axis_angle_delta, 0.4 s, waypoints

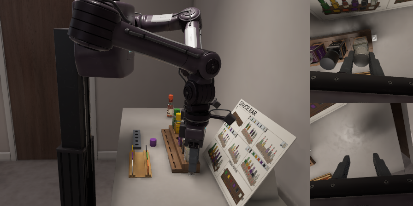R 386 -378 1057, 0 0 -100, -15 -99 0, 50. L 390 -77 1006, 0 0 -100, -7 -100 0, 31. Base. Camera 336 -1091 1432, -9 96 -27, 99 10 3

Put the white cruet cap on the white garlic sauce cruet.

right position: 0.0 0.0 0.0
left position: -0.2 0.0 -0.3; rotation: 0.00 0.00 -1.00 53.8; gripper: 0.0
base: 0.0 0.0 0.0
